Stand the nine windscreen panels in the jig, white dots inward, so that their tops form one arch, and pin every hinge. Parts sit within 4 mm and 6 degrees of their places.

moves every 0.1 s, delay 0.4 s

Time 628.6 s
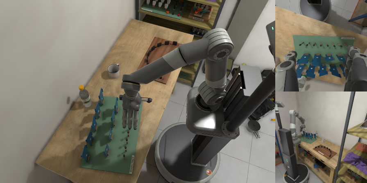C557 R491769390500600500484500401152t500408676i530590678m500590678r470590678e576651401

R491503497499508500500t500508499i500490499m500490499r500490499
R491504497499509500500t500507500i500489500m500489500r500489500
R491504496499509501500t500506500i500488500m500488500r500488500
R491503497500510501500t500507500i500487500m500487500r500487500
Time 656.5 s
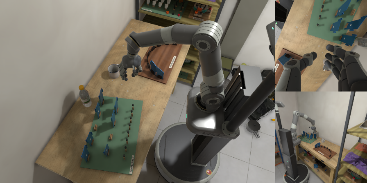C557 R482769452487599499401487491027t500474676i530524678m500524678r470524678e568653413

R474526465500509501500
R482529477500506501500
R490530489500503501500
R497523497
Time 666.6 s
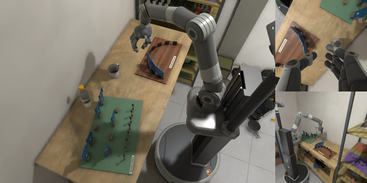C557 R497758503485599500402485484027t500474676i530524678m500524678r470524678e566656431

R462508462499506500500
R461508463499505500500
R461508462500505500500
R461509461500505500500
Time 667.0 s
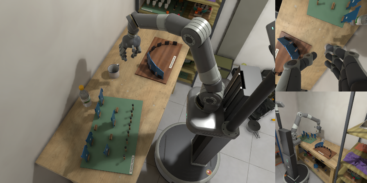C557 R480762486486599501401486492027t500474676i530524678m500524678r470524678e559658425

R462509462499505500500
R462509463499506500500
R462512463500505500500
R462516463500505500500
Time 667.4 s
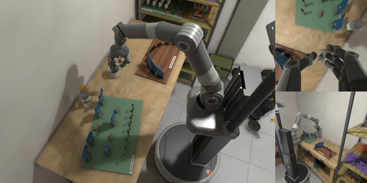C557 R462766469487599501401487501027t500474676i530524678m500524678r470524678e550662420

R465521465500505500500
R470527470500504501500
R479530480500503501500
R489529490
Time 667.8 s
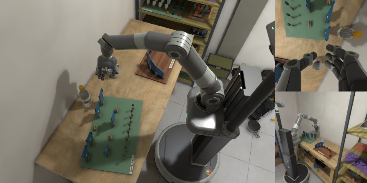C557 R445771453488599502401488510027t500474676i530524678m500524678r470524678e539669415

R496522497
R500514500499500501500
R501506501
hold
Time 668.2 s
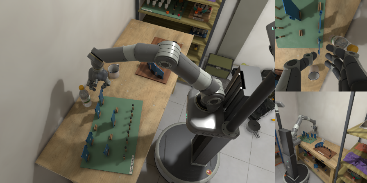C557 R435784443488599502402488514027t500474676i530524678m500524678r470524678e530677411

hold
R502510500t500504500i500495500m500495500r500496500
R504521500t500505500i500494500m500494500
R502522501t500505500
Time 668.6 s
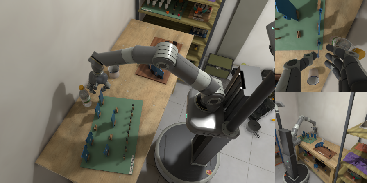C557 R435788443488599502402487514027t500474676i530524678m500524678r470524678e529678412

R499517501t500505500i500494500m500494500r500496500
R499511500t500505500i500494500m500494500r500496500
R499505500t500505500i500494500m500494500r500496500
Rt500505500i500494500m500494500r500496500
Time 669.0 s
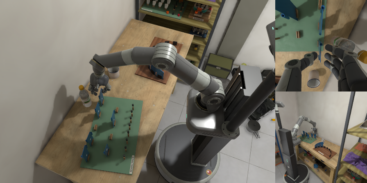C557 R436794443488599502402487514018t500478676i530519678m500519678r470521678e527680412

Rt500505500i500494500m500494500r500496501
Rt500505500i500494500m500494500r500496501
Rt500505500r500495500
Rt500500499i500499499r500494499
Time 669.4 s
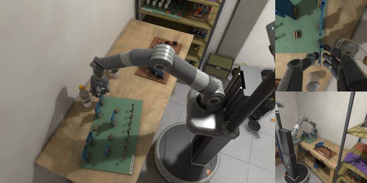C557 R436798443487599502402487514007t500483676i530513679m500513678r470516678e526681412

R500498500r500494500
R500492500t500507497i500494498m500495498r500497499
R500485500t500514495i500491497m500493497r500496498
R501478500t500519492i500489496m500491496r500494496
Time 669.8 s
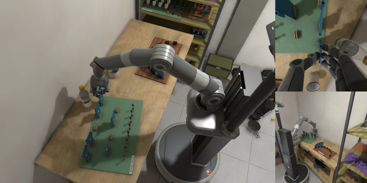C557 R436797443487599502402487514000t500486676i530510679m500509679r470511678e526681412

R500476500r500493496
R500484500m500490495
hold
hold
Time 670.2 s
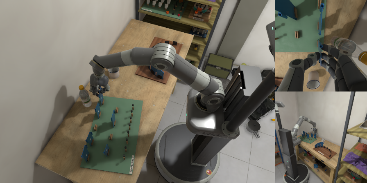C557 R436792443487599502402487514000t500488676i530508679m500508679r470509678e528679412

hold
hold
R509497502
R519495505e512487497
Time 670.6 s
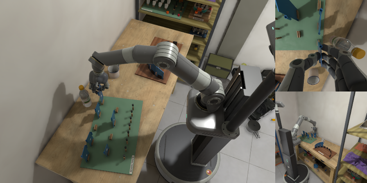C557 R435788443487599502402487514000t500488675i530507678m500508678r470509677e529678412

R531491513
R540488521
R542489529499500500500
R540491536
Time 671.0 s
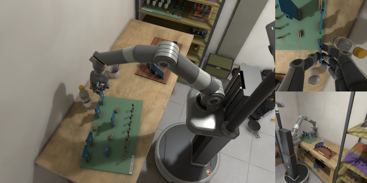C557 R440787444487599502402487514000t500488675i530507678m500508678r470509677e532675411

R535493542498500499500
R530494545
R527496548498500500500
R524496549498500500500
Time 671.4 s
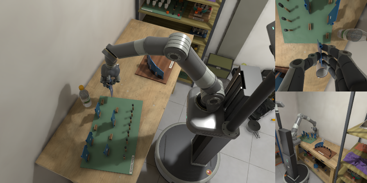C557 R457782456486599501402486514000t500488675i530507678m500508678r470509677e543666416

R522497550498499500500
R521498551498499500500
R521497552498500500500
R522497551498500500500
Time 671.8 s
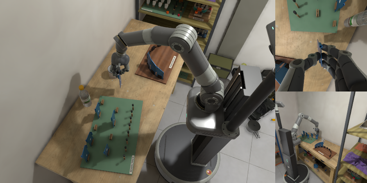C557 R470780477486599498402487514000t500488675i530507678m500508678r470509677e548664426

R521497550
R521498550498500501500t500515493i500494497m500488495
R521498551
R521498551498500500500e499518529
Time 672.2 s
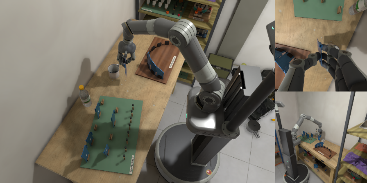C557 R479779500486599494402487514000t500489675i530506678m500508678r470509677e549667438

R521498550498500500500e499520531
R521498550498500501500e503521533
R523498550e505523534
R525499548499500500500
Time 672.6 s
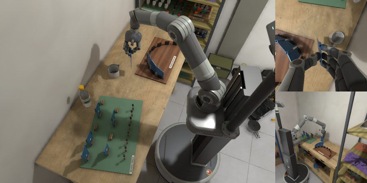C557 R489778523486599491402487514000t500489675i530506678m500508678r470509677e549674451

R526499543499500500500
R527501535499500501500
R527503519499500501500
R525505503
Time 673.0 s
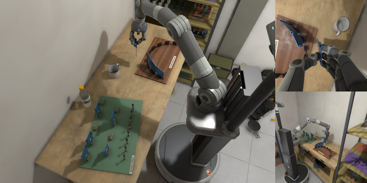C557 R499777545485598488402487514000t500489675i530506678m500508678r470509677e551685467

R524508491
R523511485
R517511489
R509509494i500494498m500487494
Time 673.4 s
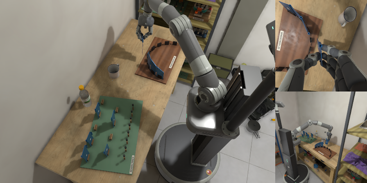C557 R511778554484598486402486514000t500489675i530506678m500508678r470509677e556688474

R503507498
R500505500
R500504500
hold
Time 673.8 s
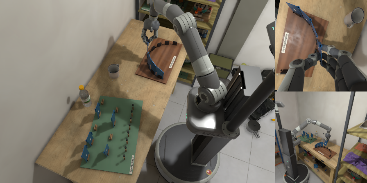C557 R518783550484598487402486514000t500489675i530506678m500508678r470509677e559683470

hold
hold
R501504499500501500500
R501508499500502500500
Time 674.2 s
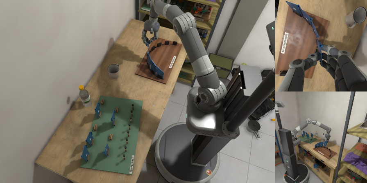C557 R518785550484598487402486514000t500489675i530506678m500508678r470509677e558683471

R500510499
R500510498
R500512497
R500514497
R500513498
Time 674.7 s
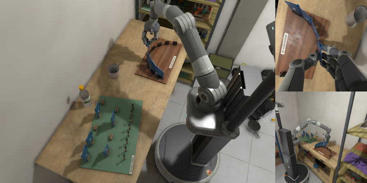C557 R519787550484598487402486516000t500489675i530506678m500508678r470509677e558684471

R500509500501501500500
R500504499503501500500
R500501496505500500500
R499503489509500500500
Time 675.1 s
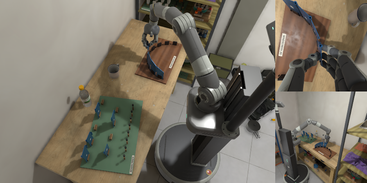C557 R519793548484598487402487516000t500489675i530506678m500508678r470509677e557685472

R499506484512500500500
R499504488508500500500
R500503495m500486493r500494498
R500503501500500499500
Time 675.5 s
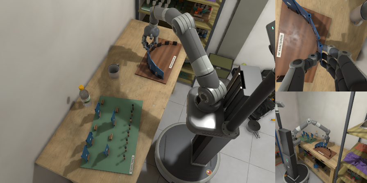C557 R519795547484598493402485516000t500489675i530506678m500508678r470509677e557681467

hold
hold
R501502500t500511495i500496498m500489495r500496498
R501500500t500504499i500499500m500496499r500498500
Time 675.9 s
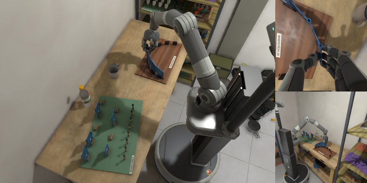C557 R518796544484599502402484515000t500489675i530506678m500508678r470509677e557676462

R500499500t500499500i500501500m500501500r500501500
R500497500t500498500i500502500m500502500r500502500
R500492501t500497500i500503500m500503500r500503500
R500484500t500496500i500504500m500504500r500504500
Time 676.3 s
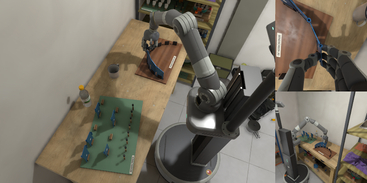C557 R518796544485599503402484515000t500489675i530506678m500508678r470509677e557676462

R499468498t500489500i500513500m500512500r500511501e503489488
R497455494t500491500m500510499r500509500e505484482
R492451485r500507500e507481477
R489456476i500505500r500503500e507480473
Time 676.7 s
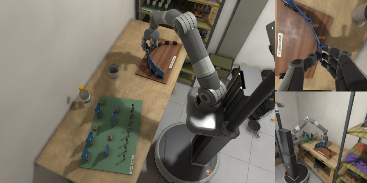C557 R518794544485599502402485515002t500486676i530509678m500511679r470511677e558675461

R483466465m500501500
R479477457
R477488452
R476496451
